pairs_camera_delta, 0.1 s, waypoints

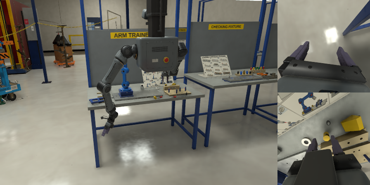R 334 -137 2383, 1 95 31, 100 -1 1, 48. L -327 397 1826, -41 91 9, 16 -3 99, 94. Base. Camera 1456, -2 -95 -31

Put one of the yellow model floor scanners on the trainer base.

R: position x=+9 y=+16 z=-3 rotation rx=+0.0 ry=+0.6 rz=-0.3 | L: position x=+0 y=+0 z=+0 rotation rx=+0.1 ry=-0.8 rz=-0.2 | base forward=+0 left=+0 turn_left=+0.0
